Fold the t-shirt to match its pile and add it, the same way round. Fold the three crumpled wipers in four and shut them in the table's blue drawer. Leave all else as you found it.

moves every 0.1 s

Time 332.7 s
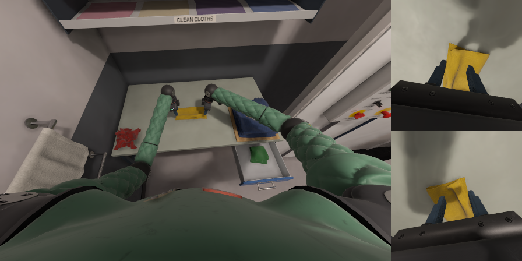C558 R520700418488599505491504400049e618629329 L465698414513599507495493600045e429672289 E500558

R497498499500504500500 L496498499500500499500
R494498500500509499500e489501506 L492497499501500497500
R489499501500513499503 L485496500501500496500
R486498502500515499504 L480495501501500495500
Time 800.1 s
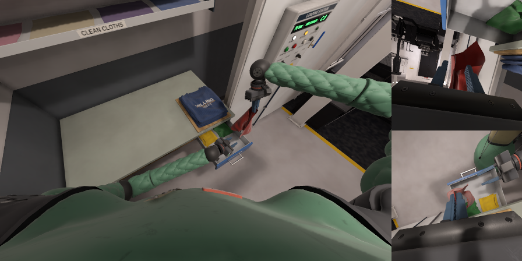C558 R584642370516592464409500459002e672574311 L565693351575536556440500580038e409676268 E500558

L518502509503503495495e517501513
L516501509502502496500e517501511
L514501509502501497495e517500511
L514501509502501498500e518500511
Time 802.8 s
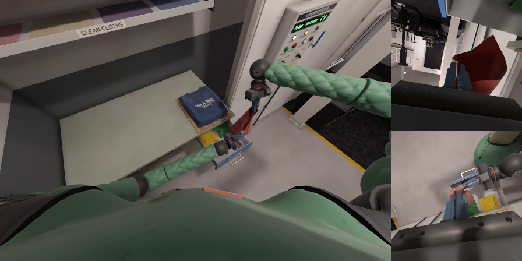C558 R583641369516592464409500459002e672574311 L582695362580524555444500583007e425677274 E500558

hold
hold
hold
L499499500500500500497
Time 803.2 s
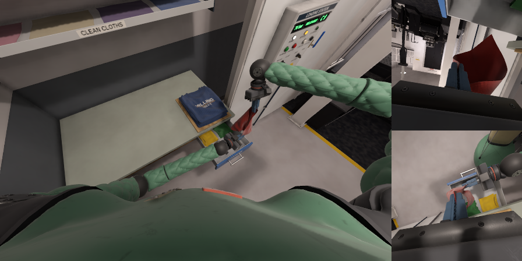C558 R583641369516592464409500459002e672574311 L582695362580524555444500583002e425677274 E500558

hold
hold
L499498499500500500504
hold
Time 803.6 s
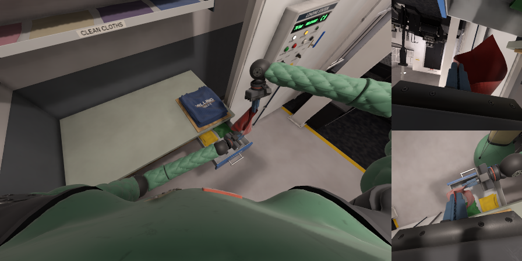C558 R583641369516592464409500459002e672574311 L582695362580524555443500583002e425677274 E500558

hold
hold
hold
hold
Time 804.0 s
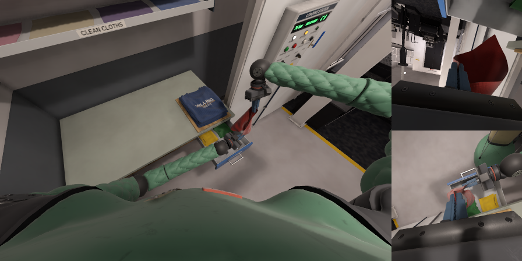C558 R583641369516592464409500459002e672574311 L582695362580525555444500583002e425677274 E500558

hold
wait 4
R499499499 L496498497499500502500
R500500498 L493497494498501504500
R500502498499499500500 L487496491496501505500
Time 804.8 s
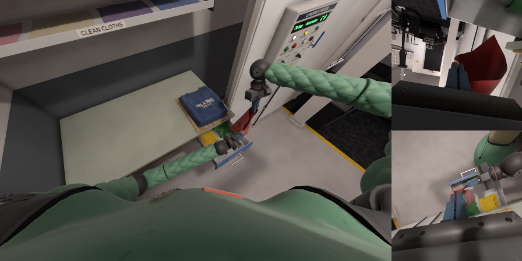C558 R583642369516592464409500459002e672574311 L581695361579528554444500583002e423676276 E500558

R500503497 L483495488496501506500
R500504497499499501500 L480494485495500507500
R501504497 L478492484495501508500
R502505496499499501500 L476492483495501508500
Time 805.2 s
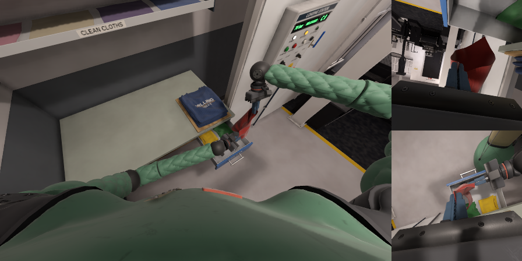C558 R584644369515592463409498458002e673575310 L573693356576539551444500583002e414673281 E500558

R501505496 L476492483494501508500
R501505497499499501500 L479492485494501508500
R501505497 L480491486495501509500e484486521
R501506496499499501500 L482490487495501509500e488487522
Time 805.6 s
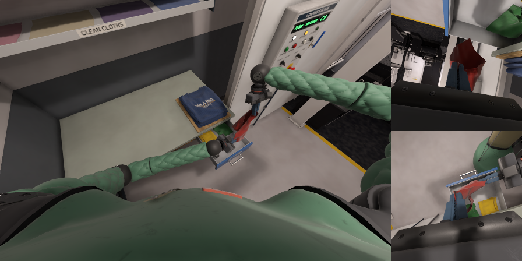C558 R585647368515591462410496457002e673576309 L564690349572552547445500584002e405669286 E500558

R501506496499498501500e498501502 L483488489494500509500e492487522
R501507496 L484487489493500509500e495488522
R501506497499499501500 L485485489494501510500e497488522
R501507496498499501500 L485484489494501510500e499488522
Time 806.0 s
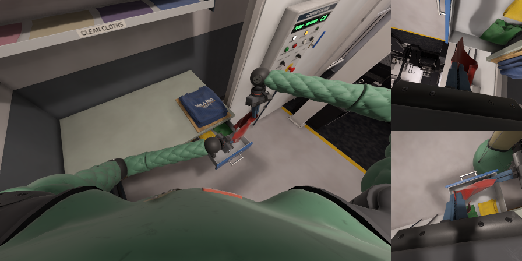C558 R586650367514591461411495455002e674576308 L558685345564564542446500584002e401664293 E500558

R501507496498499501500 L485482489493501510500
R501507496498499501500 L486482490493501510500
R501506497498499502500 L488483491494501510500
R501505497 L489482492494500511500
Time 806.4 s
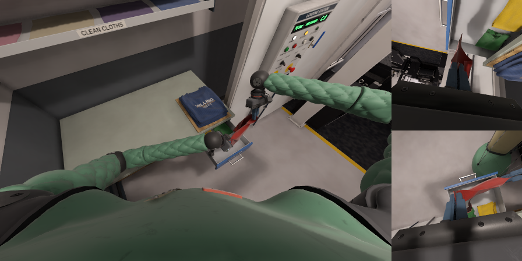C558 R587654366513590458412491454002e674578308 L552679341555576534447500585002e400660301 E500558

R501505497499499501500 L490484492494500510500
R500505496498499501500 L492485494494500509500
R500504497498499501500 L493485495494500509500
R500503497498499501500 L493484495494500510500
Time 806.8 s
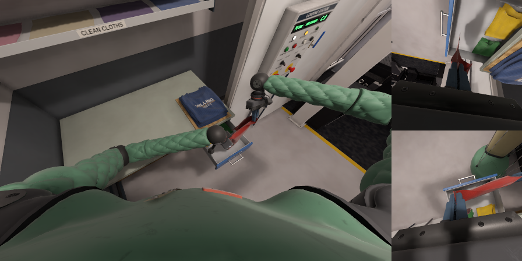C558 R588657365512589456413489453002e673579307 L549673339543586527446500584002e404657308 E500558

R500503497499499501500 L493484495494500510500
R500504497499499501500 L493484495494500510500
R500504498499499501500 L494484495494500509500
R500503498498499501500 L494486496494500509500
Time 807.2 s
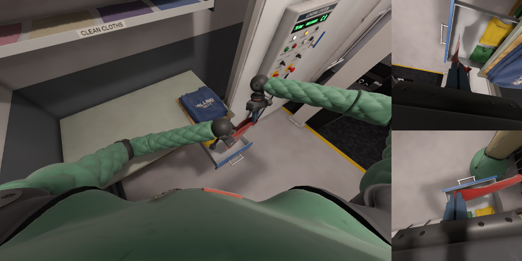C558 R588659364511588454414486452002e673580307 L546667337531593520446500584002e410654315 E500558

R499502498498499501500 L495487497495500509500
R499502498499499501500 L496488496495500508500
R499501497499499501500 L496490497495500507500
R499500497 L497492497496500507500e511489517
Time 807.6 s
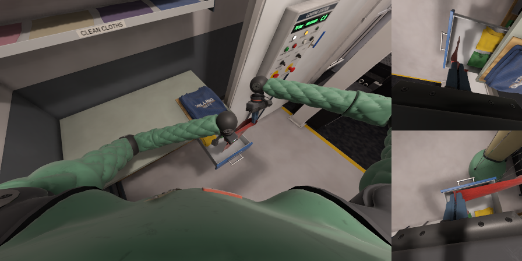C558 R588660363511587453414484451002e673580307 L545662336520597512446500584002e416651319 E500558

R499500498 L497494498497500506500e508485520
R499499499499500500500 L498497499498500503500
hold
R499498499
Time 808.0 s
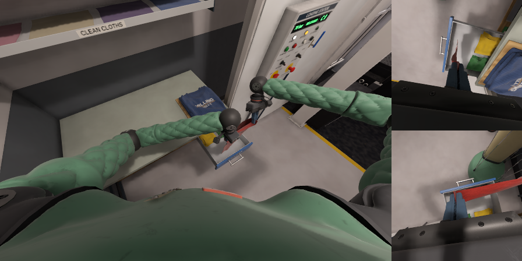C558 R588660363510587451415483451002e673581307 L544661336515599509446500584002e417648324 E500558

hold
hold
L499498499
hold
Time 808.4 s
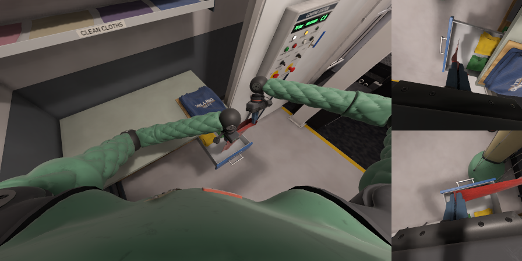C558 R588660363510587451415483451002e673581307 L544661336515598509446500584002e418648324 E500558

hold
hold
hold
hold
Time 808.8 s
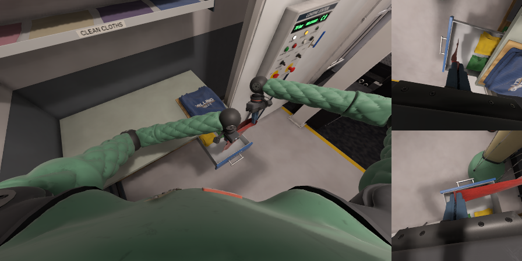C558 R588661363510587451415483451002e673581307 L544661336515598509446500584002e418648324 E500558

hold
hold
R499498499497504500500
R499498499494509501500
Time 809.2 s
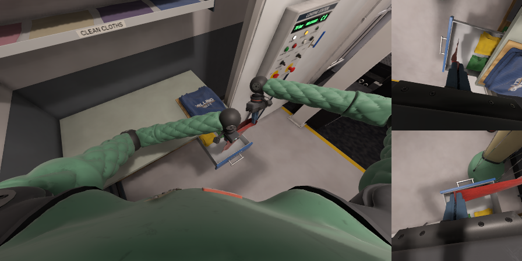C558 R588660363510587451414483451002e673581307 L544661336515598509446500584002e418648324 E500558

R500499499493512501500
R500498499492513501500
R499497499492513501500
R498497499492513501500
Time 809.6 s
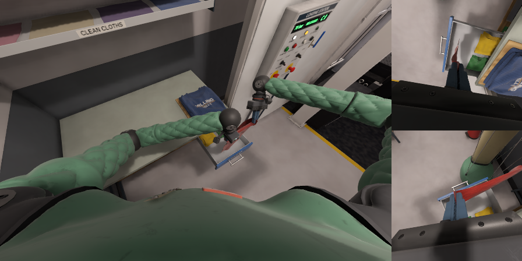C558 R588660363498580440407476471002e672582307 L544661336515598509446500584002e417648324 E500558

R499498499492512500500
R499498499492512500500e497502504
R499498499492513501500
R499498499492513501500
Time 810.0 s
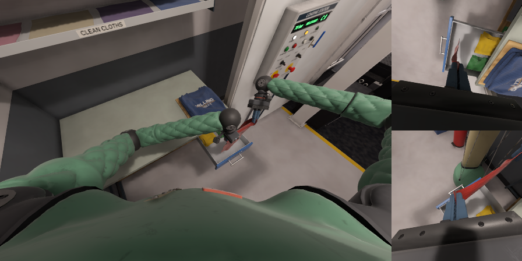C558 R588660363486572432404473492002e673583306 L544661336515598509446500584002e417648324 E500558

R499498499492512501500
R499497499492512501500
R499497499493512501500
R499497498492513500500
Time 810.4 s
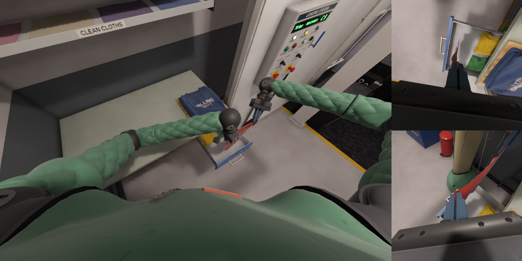C558 R588660363472564428405472512002e673584304 L544661336515598509446500584002e417648324 E500558

R499497499492513500500
R499497499492513501500
R499497499492512501500
R500498499492512501500
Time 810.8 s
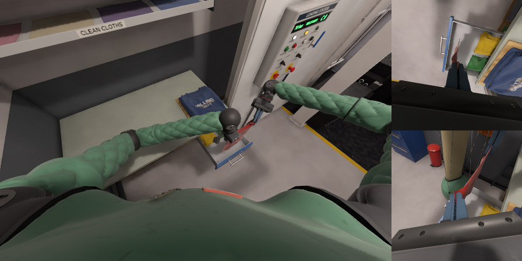C558 R588659363459555427409474532002e674585302 L544661336515598509446500584002e417648324 E500558

R499498499492512500500
R499497499492513500500
R499497499493513501500
R499497498493513501500
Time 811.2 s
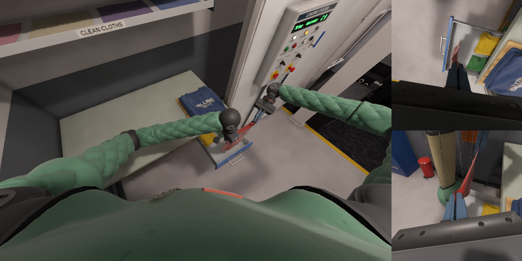C558 R588659363445546430417478550002e676586298 L544661336515598509446500584002e417648324 E500558

R499497498492513501500
R499497499492512501500e501501497
R499498499492512501500
R499498500492513500500
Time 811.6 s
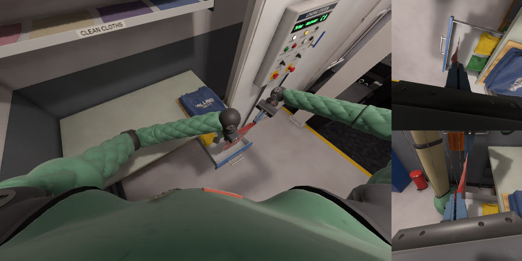C558 R588658363435539435426483565002e678586295 L544661336515598509446500584002e417648324 E500558

R499498499492513500500
R499498499492513501500
R499498499492513501500
R499498499492512501500
